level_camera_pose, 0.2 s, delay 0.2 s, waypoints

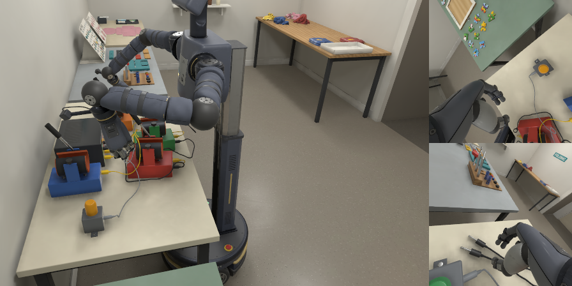R -574 836 1906, -9 99 5, 48 0 88, 26, tips 15 26 124, 24 67 125, 6 67 125, -10 40 66, -21 39 60. L -294 578 903, 1 74 67, -40 -61 68, 29, tips 15 -25 124, 23 -68 126, 6 -69 125, -10 -40 66, -22 -39 59. Base. Camera 1711, 2 52 85, 100 -4 0
R357709727491599505548500588026t500500500i500500500m500500500r500500500l500500500 L426644476501574567460439568029t500500500i500500500m500500500r500500500l500500500 B500500500

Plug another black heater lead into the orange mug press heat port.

R359709729491599505546500589027t500499501 L426645476501574567460439568029t499501500i500499500l501500499 B501500505
